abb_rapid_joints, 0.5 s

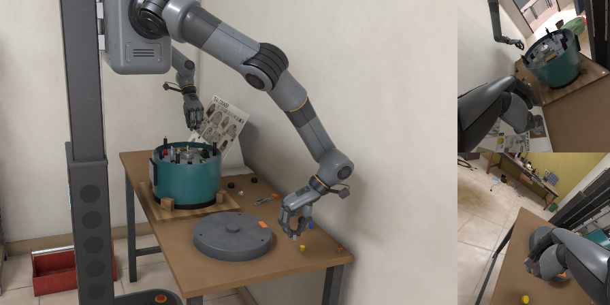R joints 51 51 -97 57 117 -75 -157, 410 -410 92, 1 0 -100, -95 31 -1, 5, tips 17 37 123, 25 59 124, 6 57 124, -13 42 57. L joints -1 90 -40 117 116 -36 -81, 331 330 203, 0 0 -100, -17 99 0, 22, tips 17 -28 123, 25 -66 124, 6 -66 124, -13 -41 67. Torso joints 838. Base. Camera -178 -1300 682, 37 87 -33, 93 -37 5
T_ROB_R: MoveAbsJ [51.1,51.2,-97.3,57.4,117.2,-74.6,-157.2], vmax, fine, tool0;
T_ROB_R: g_MoveTo 4.7;
T_ROB_R: Set_thumb [17.1,37.0,123.1];
T_ROB_R: Set_index [24.6,59.2,124.2];
T_ROB_R: Set_middle [5.6,57.1,124.2];
T_ROB_R: Set_ring [-13.5,42.3,57.1];
T_ROB_L: MoveAbsJ [-1.2,90.4,-40.0,117.3,115.8,-36.4,-81.2], vmax, fine, tool0;
T_ROB_L: g_MoveTo 22.1;
T_ROB_L: Set_thumb [16.8,-27.5,123.0];
T_ROB_L: Set_index [25.3,-66.2,124.4];
T_ROB_L: Set_middle [5.6,-66.1,124.1];
T_ROB_L: Set_ring [-13.1,-40.5,66.6];
Set_torso [837.7];
Set_base [0.0,0.0,0.0];

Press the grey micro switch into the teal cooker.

T_ROB_R: MoveAbsJ [55.1,60.9,-98.7,77.2,115.2,-72.1,-147.9], vmax, fine, tool0;
T_ROB_R: g_MoveTo 0.0;
T_ROB_R: Set_thumb [19.1,54.2,116.8];
T_ROB_R: Set_index [23.7,50.9,121.5];
T_ROB_R: Set_middle [5.6,48.2,120.2];
T_ROB_R: Set_ring [-13.3,41.5,57.5];
T_ROB_L: MoveAbsJ [-1.3,90.6,-39.9,117.4,115.9,-36.4,-81.3], vmax, fine, tool0;
T_ROB_L: g_MoveTo 22.4;
T_ROB_L: Set_thumb [16.9,-27.9,123.1];
T_ROB_L: Set_index [25.2,-66.4,124.0];
T_ROB_L: Set_middle [5.6,-66.2,124.1];
T_ROB_L: Set_ring [-13.2,-40.5,66.7];
